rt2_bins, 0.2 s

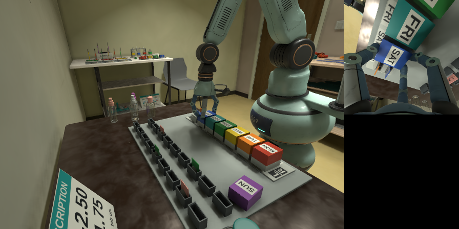R 349 -2 70, 2 2 -100, 97 25 3, 53, tips 0 -57 148, 16 16 148, -17 16 147. Base. Camera 607 656 376, -17 -90 -40, -98 19 -3

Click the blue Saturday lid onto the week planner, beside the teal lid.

0 128 128 129 128 128 128 188 128 128 128 128 128 128 128 128 128 128 128 128
